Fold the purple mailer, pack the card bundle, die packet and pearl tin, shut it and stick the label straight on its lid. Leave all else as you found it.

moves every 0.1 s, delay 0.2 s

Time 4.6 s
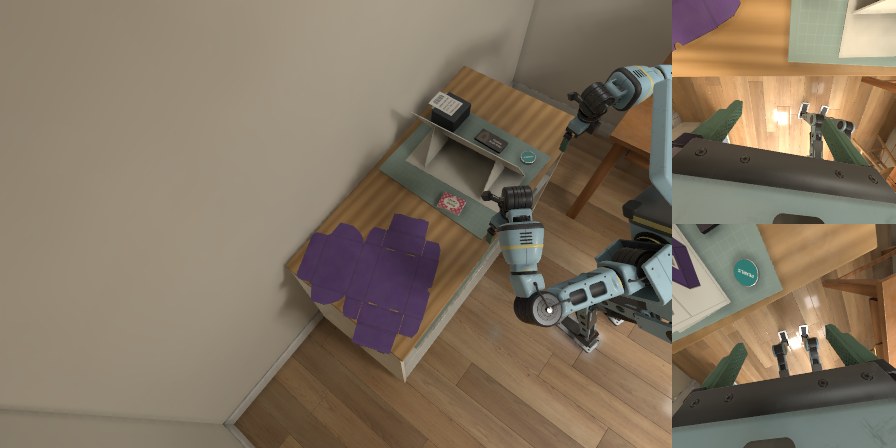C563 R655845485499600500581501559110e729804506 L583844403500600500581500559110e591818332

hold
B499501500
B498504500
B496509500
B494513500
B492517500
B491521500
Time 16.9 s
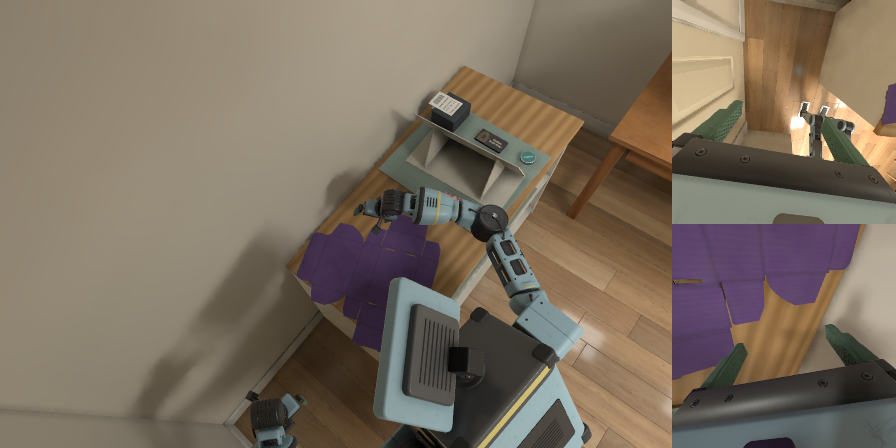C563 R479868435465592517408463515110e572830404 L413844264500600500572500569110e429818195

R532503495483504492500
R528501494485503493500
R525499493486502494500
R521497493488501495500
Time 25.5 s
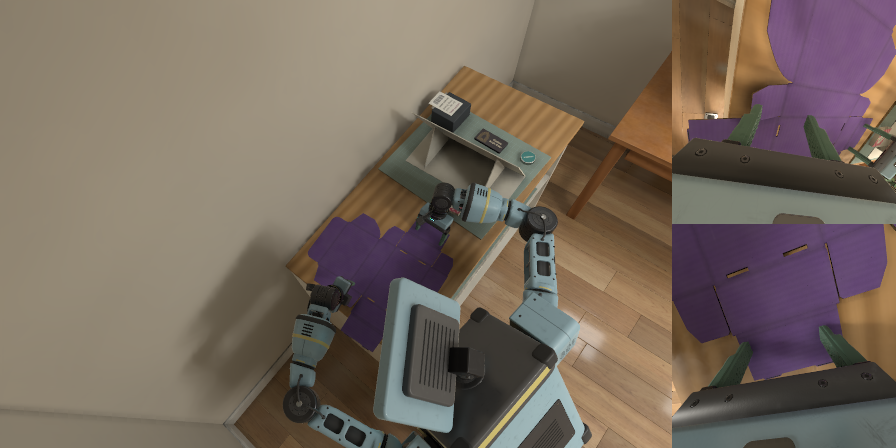C563 R527888421479595476424500565094e610840404 L449876364524589538551455573060e423829265

L509507515
L512494515
L510487512500499500484
L507494510
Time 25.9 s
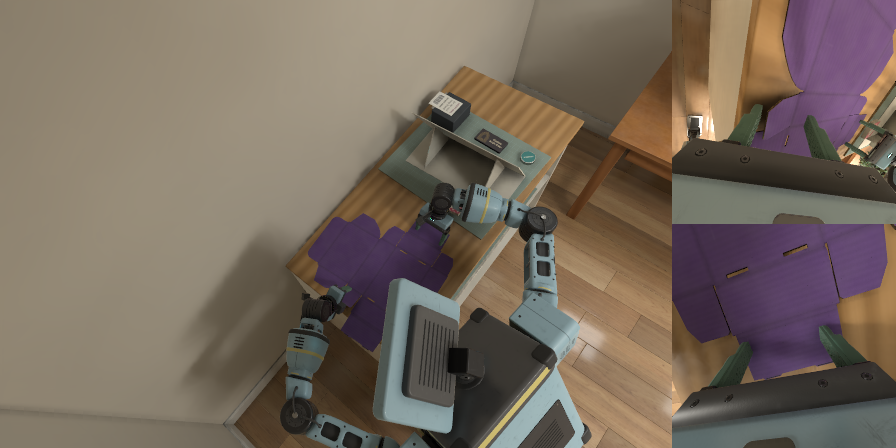C563 R527888421479595476424500565094e610840404 L450882367530585543549447569060e424834267

L505506508500500500487
L503513506
L503514504
L501509502
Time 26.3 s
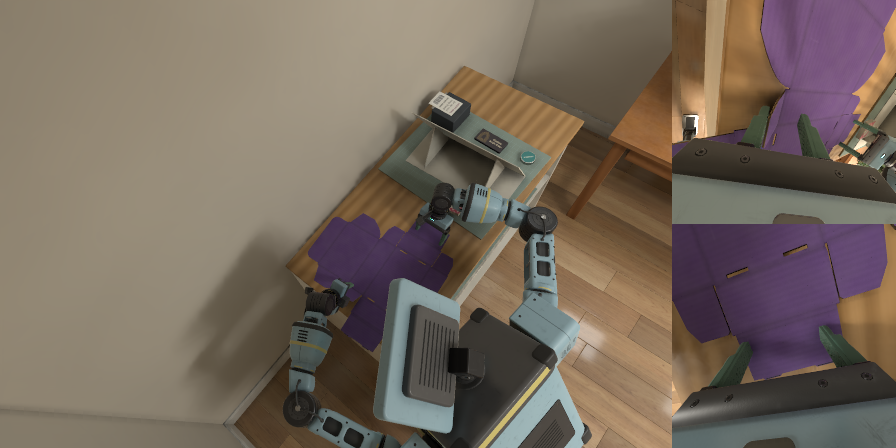C563 R527888421480595476424500565094e610840404 L452882370530585544549447569041e425834270

hold
hold
L500501501499500500460
hold
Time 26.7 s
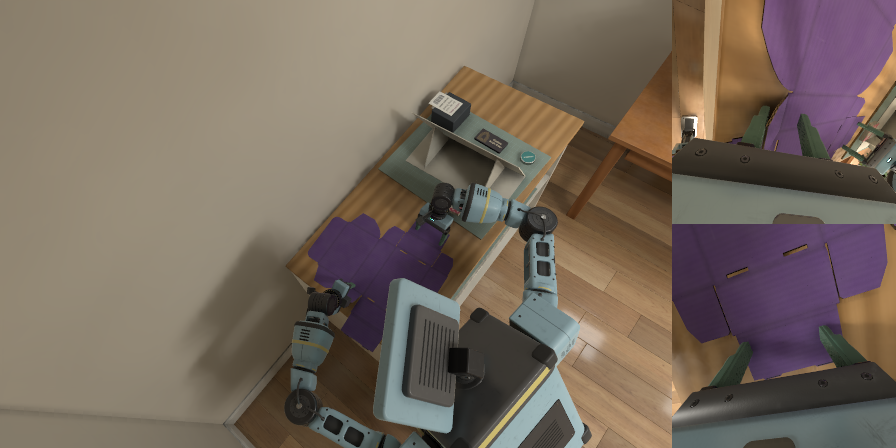C563 R527888421479595476424500565094e610840404 L453885370530585544549447569041e425836270

hold
hold
hold
hold
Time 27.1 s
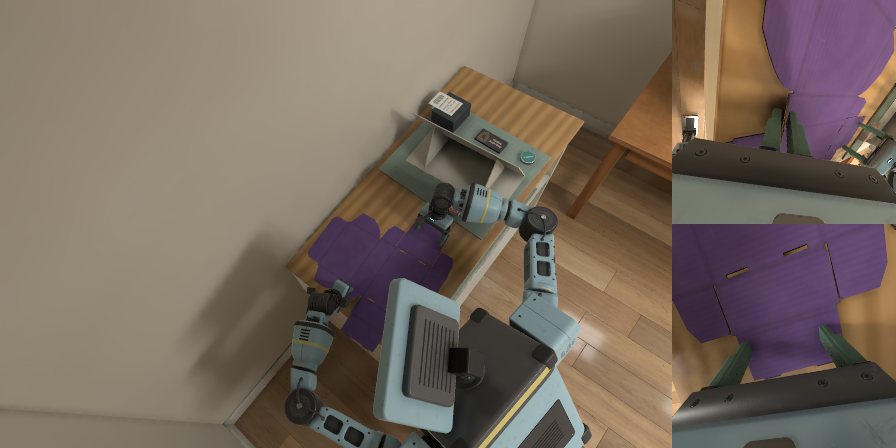C563 R527888421479595476424500565094e610840404 L453885370530585543549447569003e425835270

hold
hold
L502497497506506500500e495500491
L506494493512513501500
L509493489517520504500
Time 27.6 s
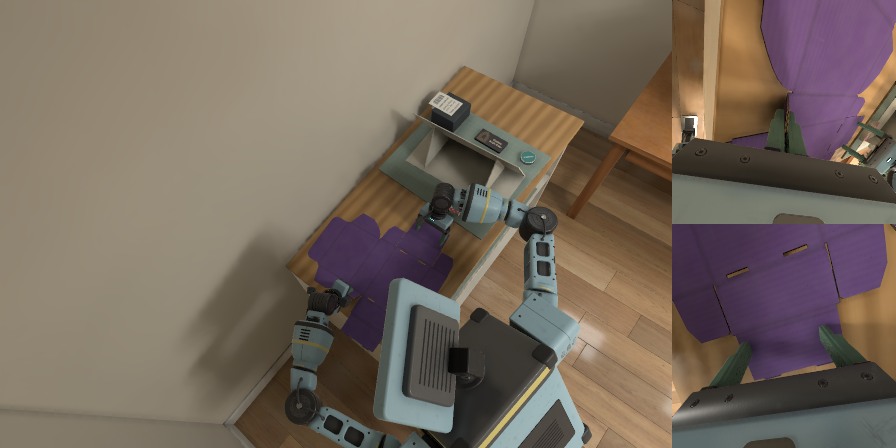C563 R527888421480595476424500565094e610840404 L453884369532582548552442563003e424836268

L511493487522526508500
L512495486526531513500
L511498487529534517500
L509501489530536522500e497518479
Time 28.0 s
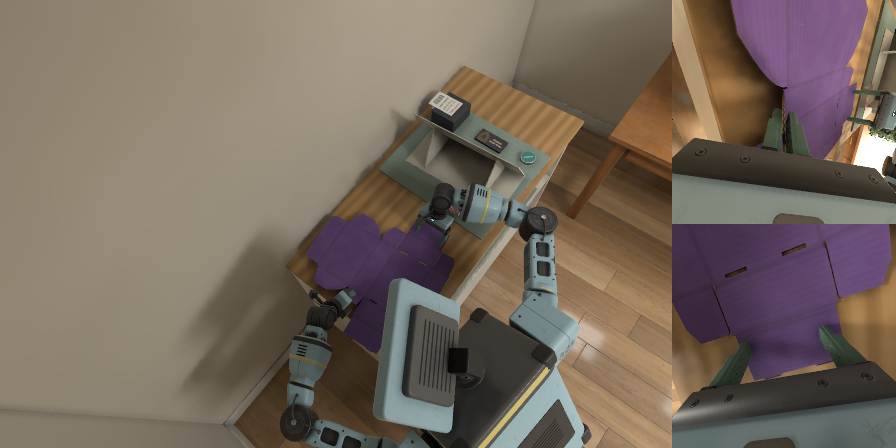C563 R528888420480595476423500563095e610840404 L457881364540569561578440518011e421842257

L508502491530535525500e500520484
L506502494524529524500e503522490
L503503496517524521500
L501503499515520520500
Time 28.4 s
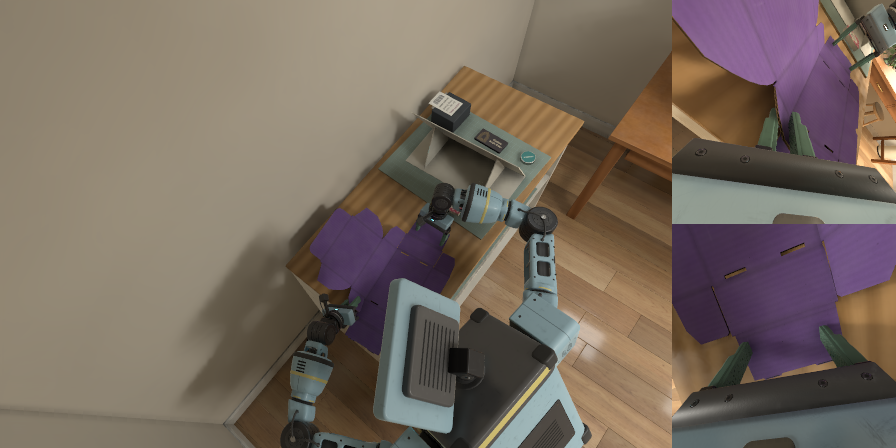C563 R528888421480595476423500564095e610840404 L460882361546559567589474462013e421851249

L501503500515518519500
L501501501514518520500
L501500501513517520500
L501501501513517520500
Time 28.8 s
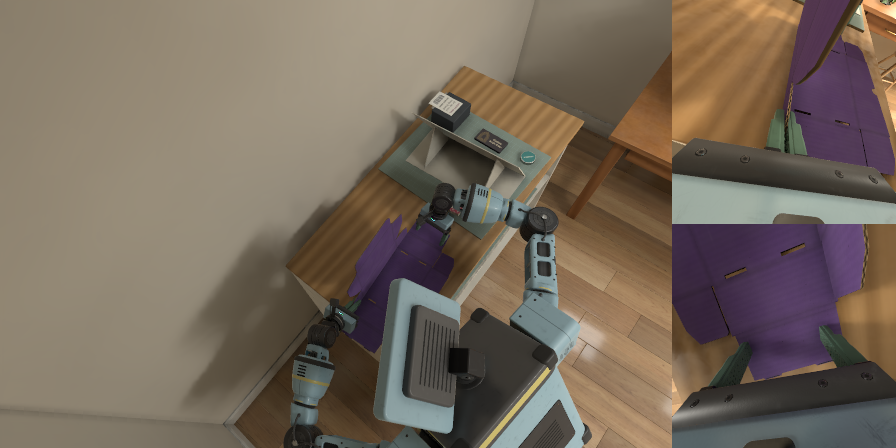C563 R528888421479595476424500566095e610840404 L461882360548558566577508437003e422854248

L501501501513517521500
L503499501515522526500e499493506
L506498501516527531500
L509498500514527529500
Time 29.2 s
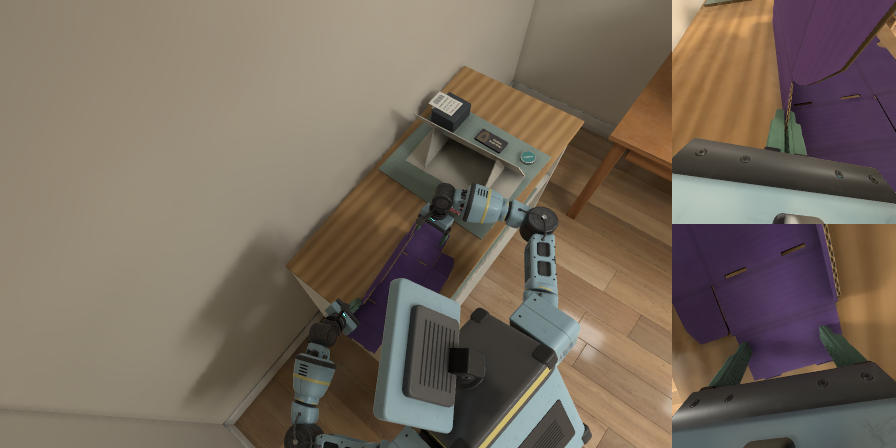C563 R528888421479595476424500565095e610840404 L462882359545564562544545422002e422853250

L511499499511526526500
L510500500503524525500
L510500502495523527500e505474531
L511501503490522526500e510470539
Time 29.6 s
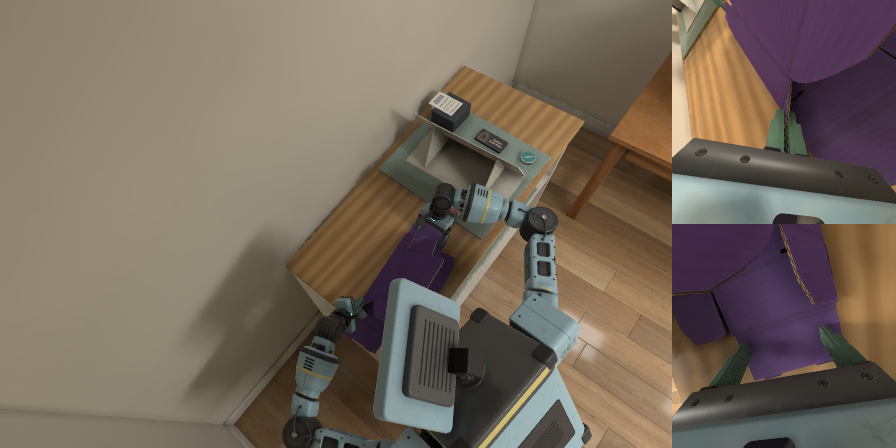C563 R528888421480595476424500565095e610840404 L465881359536578551491557418004e422848256

L513503503488520525500e515473541
L512504502490515518500e514480532
L511506501494509510500
L508507501498505504500
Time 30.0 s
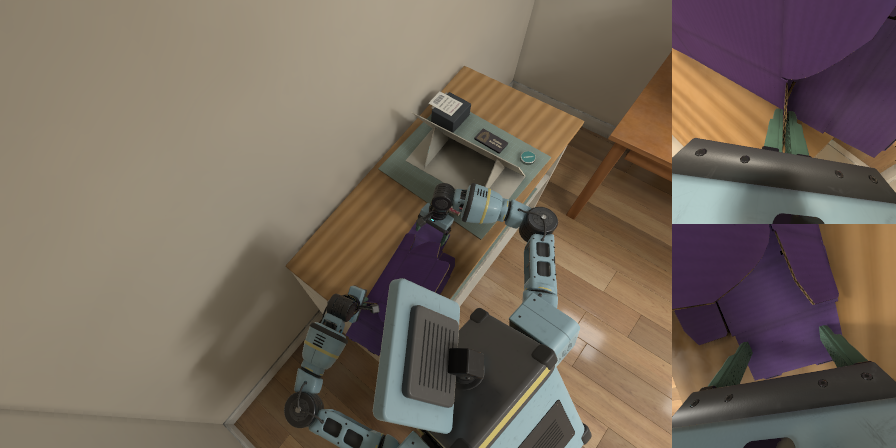C563 R528888420480595476422500563095e610840404 L467880359521593529458536416006e426836272

L507507501
hold
hold
hold
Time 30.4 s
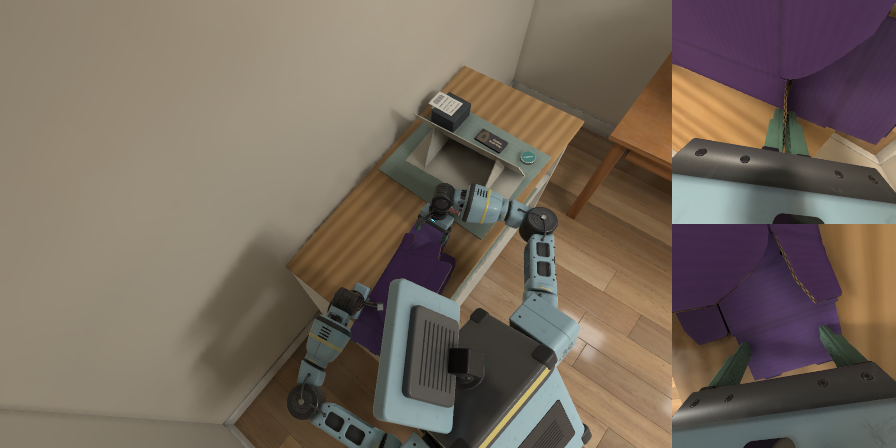C563 R528888420481595476422500563095e610840404 L468880359518595527454532417006e427834274

hold
hold
hold
hold
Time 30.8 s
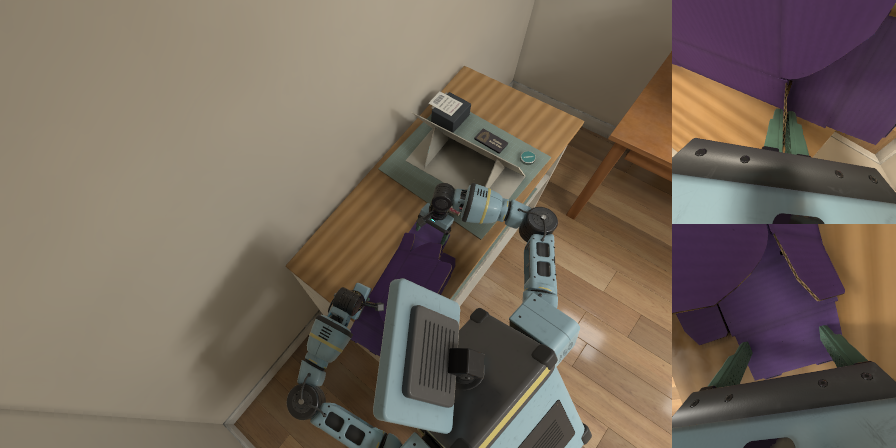C563 R528888420480595476422500563095e610840404 L468880359517595527454532417006e427834274

hold
hold
hold
L506507502500502498500
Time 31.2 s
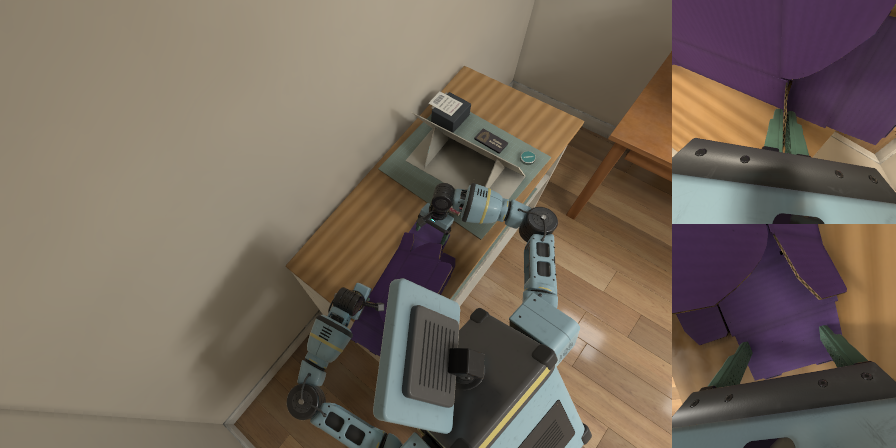C563 R528888420480595476422500563095e610840404 L468880359517595527454532417006e427834275

hold
hold
L505506496510488483500
L504505492518474469500
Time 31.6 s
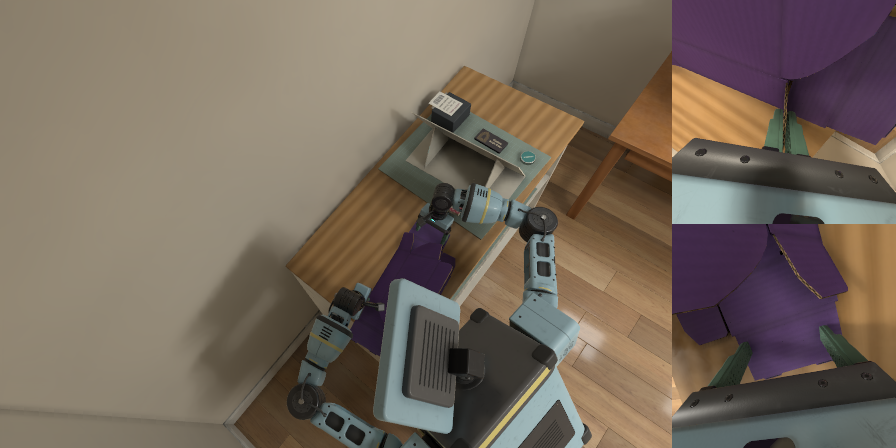C563 R528888420480595476422500563095e610840404 L468880359518594529457534416006e427834275

L499504494515470463500
L495502498506470461500
L491501501497467460500e497523467
L490502502489467462500e499514479
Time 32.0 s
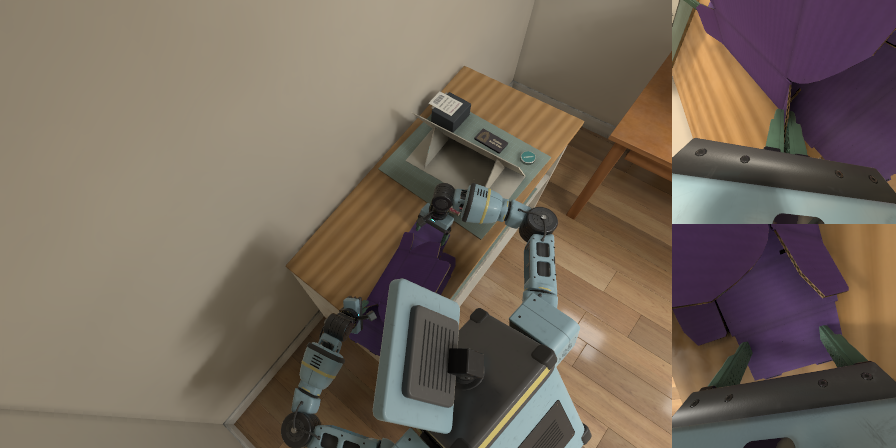C563 R528888420480595476422500563095e610840404 L467881356540568561524557421003e421850252

L492503502486473469500e500509488
L494503502487479477500e500504494
L495503502487481480500
L495504502487482480517
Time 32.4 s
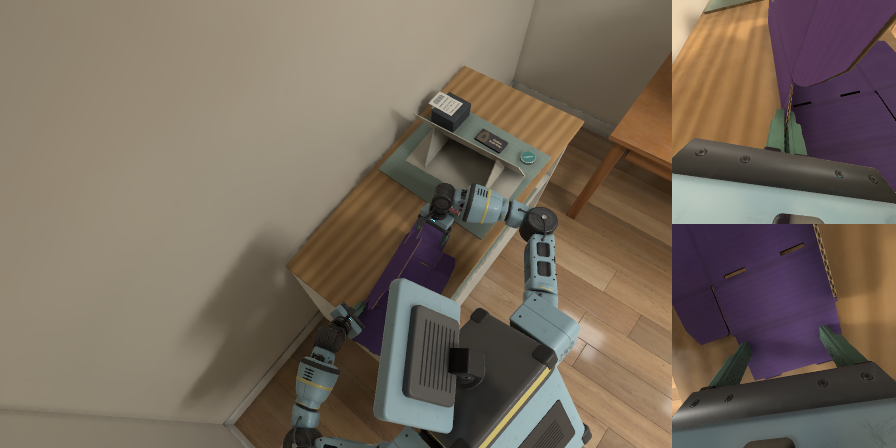C563 R528888420480595476422500563095e610840404 L464881357544559568571523434003e422855246

L495503502485480478500
L495501501483480477500
L492500491488486484500
L487501479494493492500e495494475
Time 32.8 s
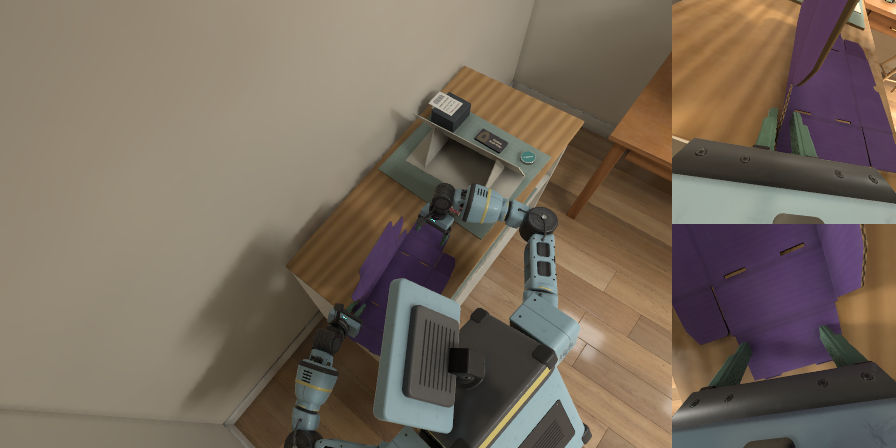C563 R528888420480595476422500563095e610840404 L462882356545557569588484456020e422856244

L483500471
R500514500 L481499473498498498500
R500501500 L477496493489489490500
R500485499500505500500 L473491514480479482480
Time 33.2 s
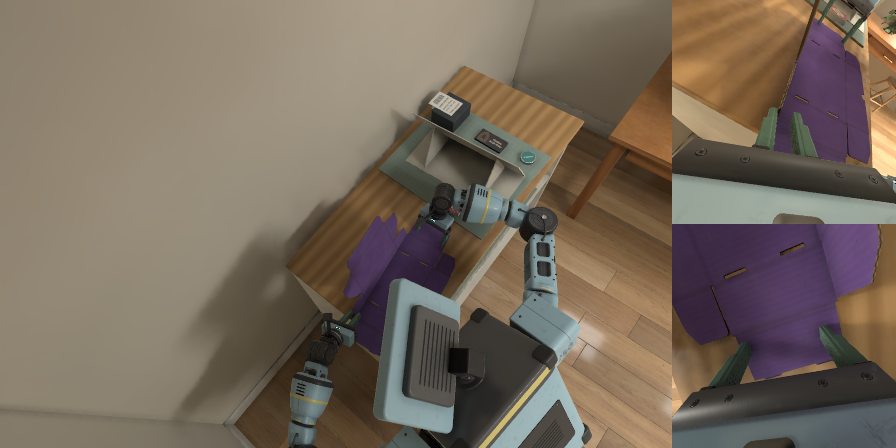C563 R528888420480595476422500563095e610840404 L456881345544557569590478461020e421854231

R495468492500518501500 L472489524477474478500
R489461482500531500500e511484498 L474491525476473478500e499484530
R480472474500535500500e503487500 L484498528476474479500e502486536
R471485470500536500500e493493502 L495505533477474479500e505490541
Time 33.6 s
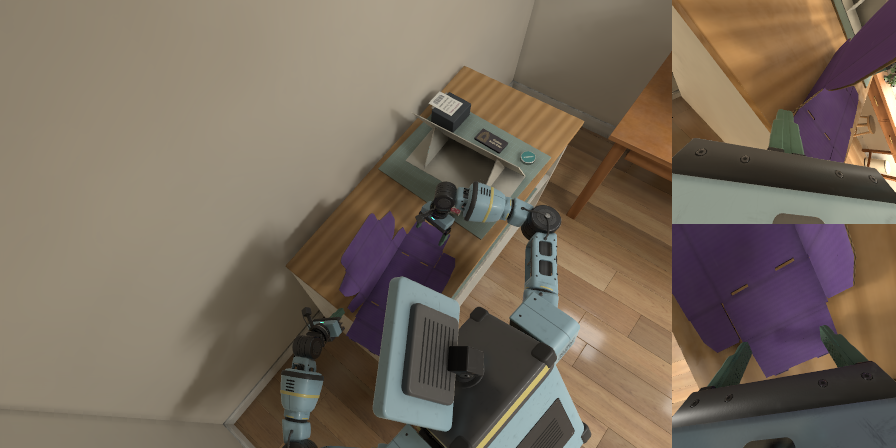C563 R526877416475595482441500581096e613836404 L444877353540565565583444505000e419848240

R467494469499536500500 L505513534477475479500
R467496469499536500500 L510514532478475479500
R467501469499536500500 L509509521485483486500
R468507471499536500500 L503504507
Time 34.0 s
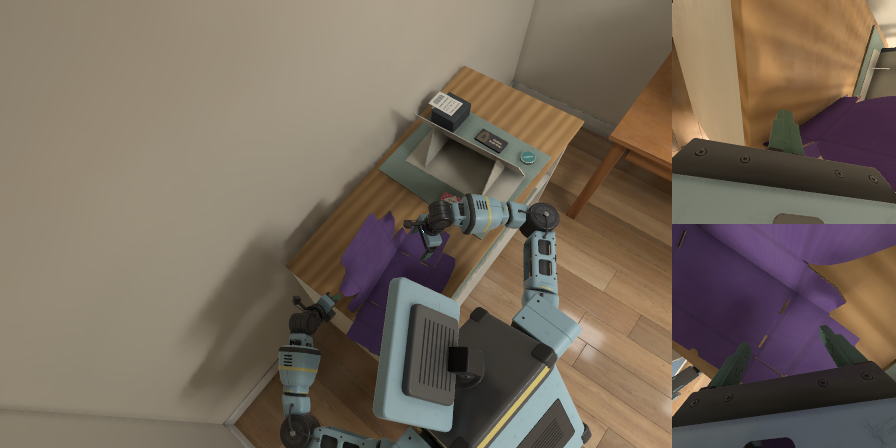C563 R511872400469595500499500600096e606834405 L445882369540573556545431557000e422846259

R468517474500537500500
R470527479500537500500e457507502 L499501500500499500500
R476530489499526500500
R483526502500511500500
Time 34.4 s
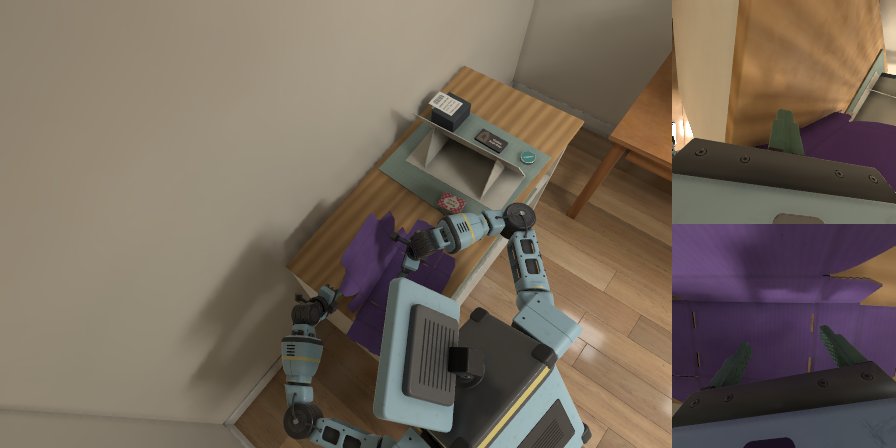C563 R498881389473595515550500587096e588836406 L444882369539573555542432560000e423845262

R486518510500503500500 L501500500
R484507514500502501500
R482501516500503501500
R483501516500503500500
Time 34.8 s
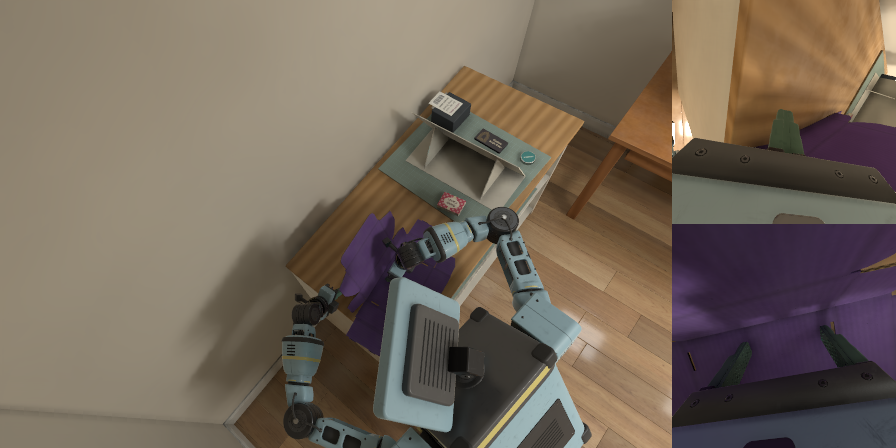C563 R492887393474595517556500583096e580840405 L445882369539573555542432560000e423845262

R490507510
R499514501
R503515497
hold
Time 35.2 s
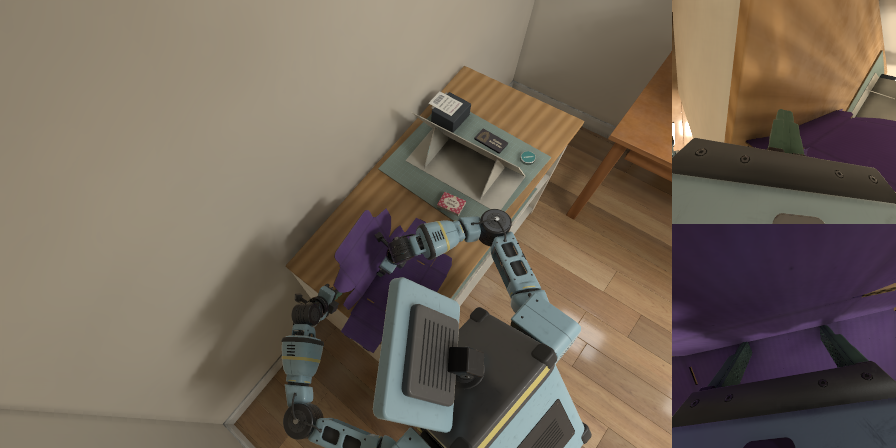C563 R487888397473595519558500582097e576841404 L445882369539573556542432560000e423845262

hold
R503515498498500498500
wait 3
L499501501
hold
hold
L505505500500499500500
L511508497500498500500
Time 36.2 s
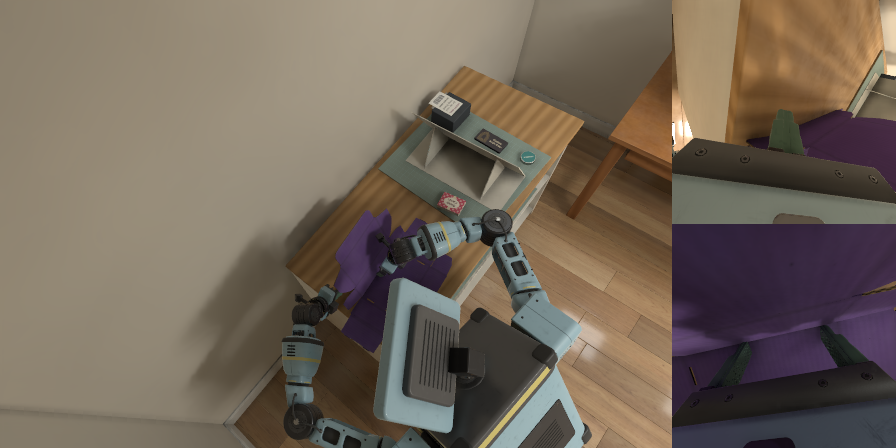C563 R487888397473594519558500582097e577841404 L445882369539573556542432560000e423846262

L510506484
L507502471
L513501467502497503500e489494465
L523501471504494505500
